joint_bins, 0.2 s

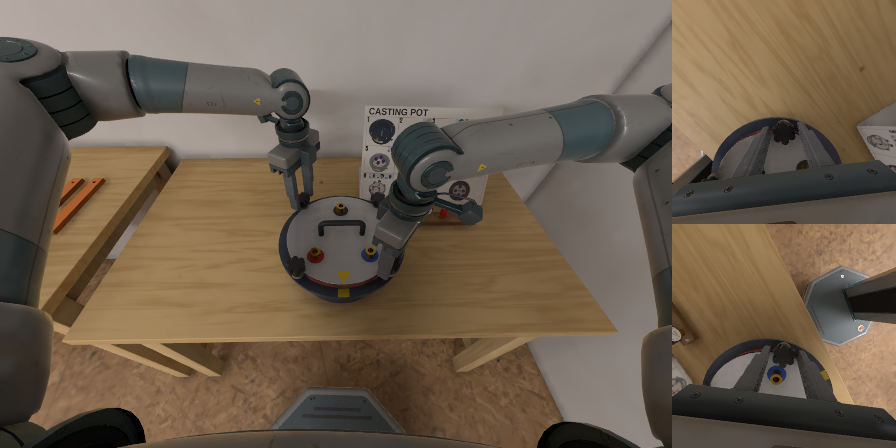R joints 97 33 -94 135 -86 86 -132, 413 -106 159, 0 0 -100, -82 58 0, 51. L joints 102 27 -105 99 -81 80 133, 606 102 159, 0 0 -100, 89 -46 0, 51. Torso joints 644. Base. Camera 134 2 606, 65 2 -76, 2 -100 0

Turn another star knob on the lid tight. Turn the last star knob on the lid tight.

128 128 128 128 128 128 175 22 126 128 131 128 126 130 83 22 128 128 128 128
